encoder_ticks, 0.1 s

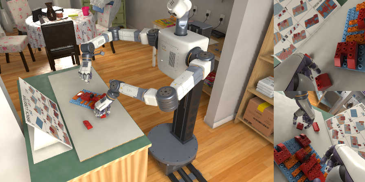R joints 76 66 -76 98 98 -57 -22, 562 -286 126, 0 0 -100, 64 77 0, 21, tips 17 22 107, 17 72 108, 6 44 74, -10 40 66, -21 39 60. L joints 79 16 -96 89 45 -64 70, 596 -41 27, 0 0 -100, -96 27 0, 29, tips 15 -16 124, 15 -77 125, 6 -43 74, -10 -40 66, -22 -39 59. Torso joints 663. Base. Camera 946 870 888, -45 -68 -58, -83 56 -1
2915,2796,1184,3164,3162,1395,1795,21,17,22,107,17,72,108,6,44,74,-10,40,66,-21,39,60,2949,2230,951,3062,2555,1318,2843,29,15,-16,124,15,-77,125,6,-43,74,-10,-40,66,-22,-39,59,663,0,0,2048

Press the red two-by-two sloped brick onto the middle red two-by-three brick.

2915,2796,1184,3164,3162,1395,1795,21,17,21,107,16,72,107,6,44,74,-10,40,65,-21,39,60,2949,2230,950,3062,2555,1318,2843,22,15,-21,124,15,-73,125,6,-43,74,-10,-40,65,-21,-39,59,663,0,0,2048
